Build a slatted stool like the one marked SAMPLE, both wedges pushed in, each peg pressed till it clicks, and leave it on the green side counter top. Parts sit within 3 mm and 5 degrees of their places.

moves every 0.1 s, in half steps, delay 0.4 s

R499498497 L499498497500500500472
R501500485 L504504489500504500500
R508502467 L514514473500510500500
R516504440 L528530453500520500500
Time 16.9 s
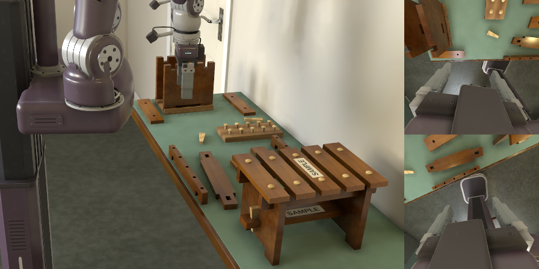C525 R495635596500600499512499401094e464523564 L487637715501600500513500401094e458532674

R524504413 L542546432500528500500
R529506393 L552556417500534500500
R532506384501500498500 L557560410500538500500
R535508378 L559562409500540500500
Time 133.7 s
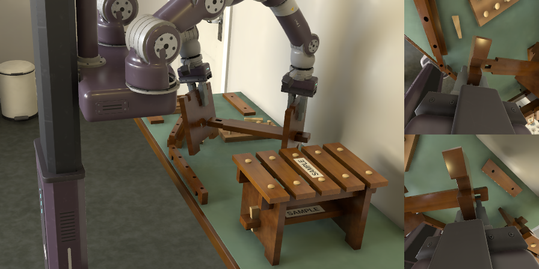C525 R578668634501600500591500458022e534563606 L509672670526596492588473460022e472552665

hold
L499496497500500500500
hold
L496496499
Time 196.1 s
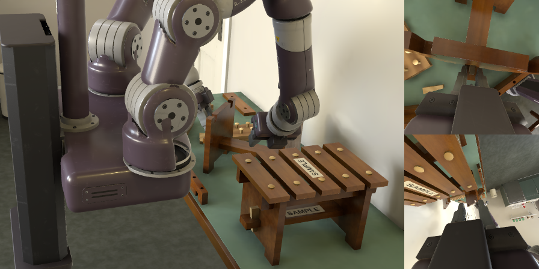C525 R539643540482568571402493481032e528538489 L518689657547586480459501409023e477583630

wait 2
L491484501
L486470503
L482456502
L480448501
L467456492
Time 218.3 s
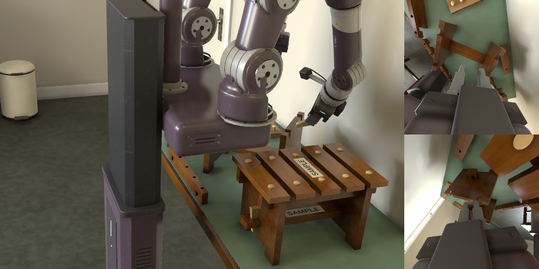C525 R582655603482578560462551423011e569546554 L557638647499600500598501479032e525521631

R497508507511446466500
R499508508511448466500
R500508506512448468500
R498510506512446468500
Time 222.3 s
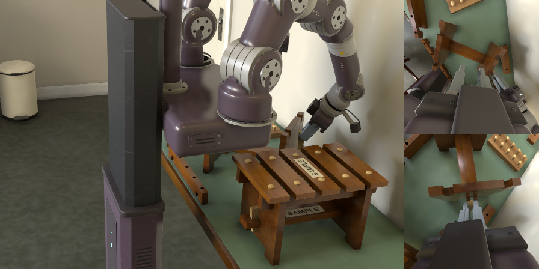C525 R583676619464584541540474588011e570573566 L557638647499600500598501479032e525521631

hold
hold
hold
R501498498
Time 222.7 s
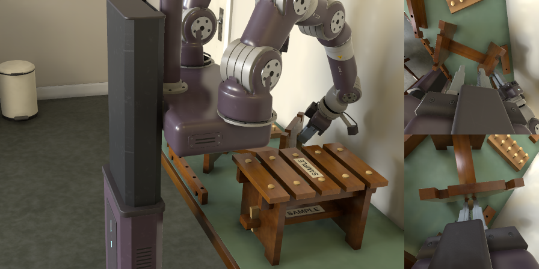C525 R582678621465584541540474588011e570575568 L556638647499600500598501479032e525521631

hold
hold
hold
R499498497
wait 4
R498500499
R496504500
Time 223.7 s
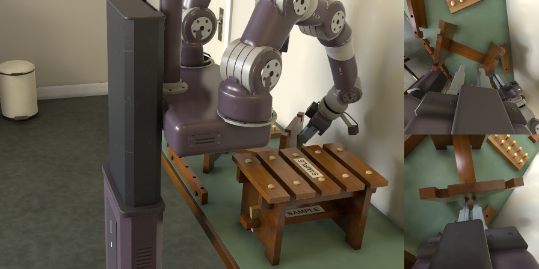C525 R583678621465584541540474588011e571575568 L556638647499600500598501479032e525521631

R491506501
R491508501
R491508501
R494508500
R496508499
R496508499
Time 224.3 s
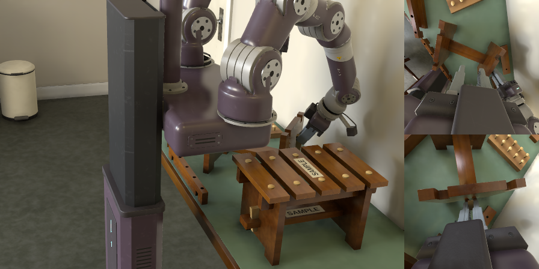C525 R582679622465584541540474588011e570576568 L557638647499600500598501479032e525521631

R496506499499500502500
R499506497497500501500
R499504497495500502500
R498502499492500504500
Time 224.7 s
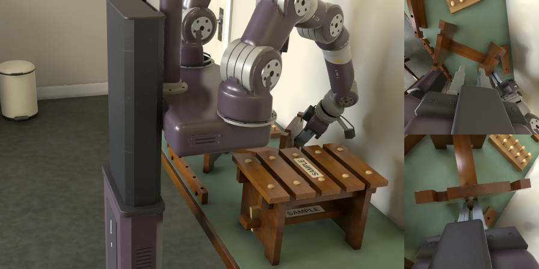C525 R581681622465584541540474588011e570578569 L556638647499600500598501479032e525521631

R499502502490500505500
R501502503488500504500
R501502503490500505500
R501502503490500505500
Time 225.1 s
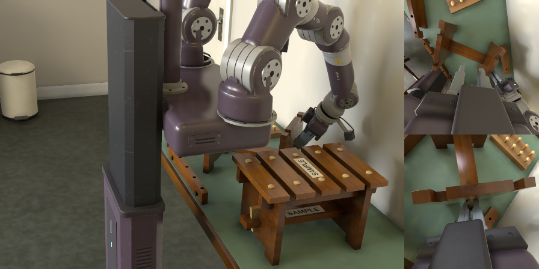C525 R581683622463585539541477588011e571579570 L556638647499600500598501479032e525521631

R501502503490502505500
R500504504490502505500
R499504504490500505500
R500504504490500505500
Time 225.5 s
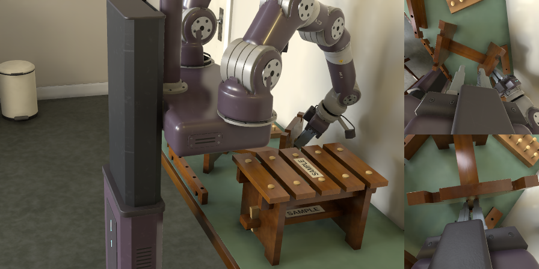C525 R581684623460586531541486590011e572580573 L556638647499600500598501479032e525521631

R500504504490500503500
R501506503495500502500e508508514
R500506500497500501500e508504512
R498508499e507502509 Le504498501
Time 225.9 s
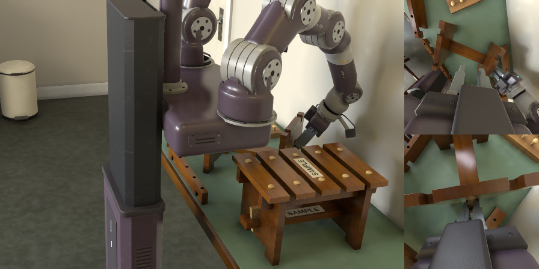C525 R582685624457587524542496591011e574583576 L556638647499600500598501479032e525521631

R498508499500500500500e504506506
Re503506503
hold
R499498497
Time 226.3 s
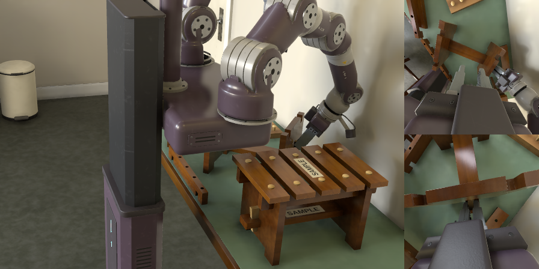C525 R582686625455587521542500591011e575585579 L557638647499600500598501479032e525521631

hold
R499500497500500500512
hold
R499498497
hold
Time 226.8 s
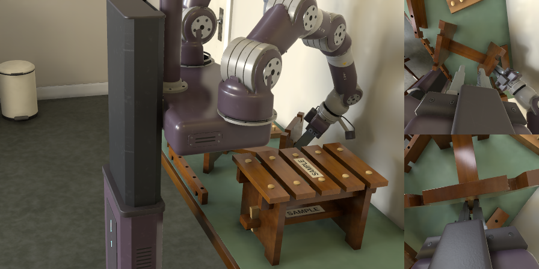C525 R582687625455587520542500591011e576585579 L556638647499600500598501479032e525521631

hold
R499504497
R498508499
R498512499
R499510497
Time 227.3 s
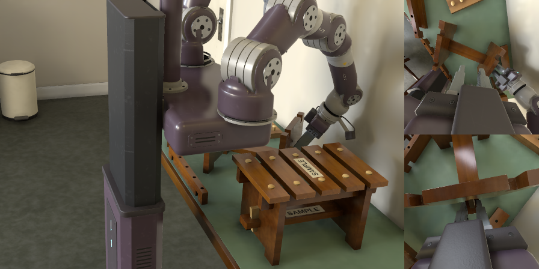C525 R582687625455587520542501591023e576586579 L556638647499600500598501479032e525521631

R499506497
hold
hold
hold
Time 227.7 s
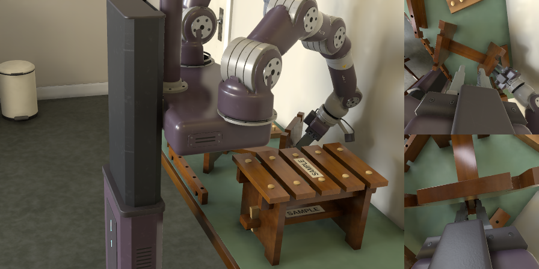C525 R582690625455587520542501591023e576587580 L556638647499600500598501479032e525521631

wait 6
R499500497500500500477
hold
hold
hold
hold
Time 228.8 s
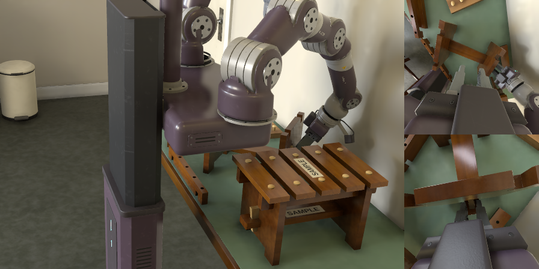C525 R582690625455587520542501591023e576588580 L556638647499600500598501479032e525521631

hold
R498500499
hold
R499500497500500500512
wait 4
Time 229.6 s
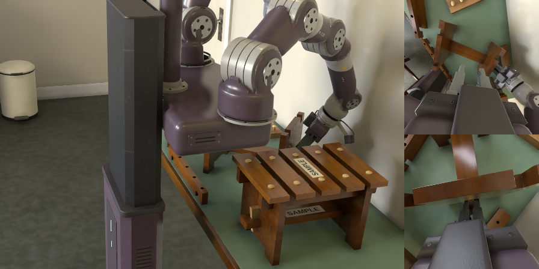C525 R582691625455587520542501591011e576588580 L556638647499600500598501479032e525521631

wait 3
R506486496
R512472492e510472497 Le500500500
R508456484e510452495 Le498500499
R501446479
R496438477
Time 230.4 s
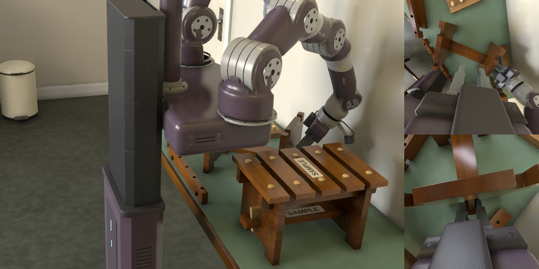C525 R582691625455587520542501591023e576589580 L556638647499600500598501479032e525521631

R487432478
R475422480
R466416481
R465418485
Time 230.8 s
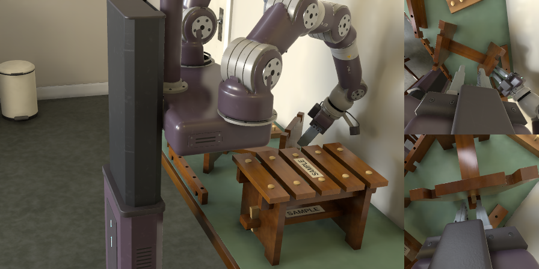C525 R583681622455587521542500591023e577580578 L557638647499600500598501479032e525521631

R468430488
R476448491
R484464492
R491480495
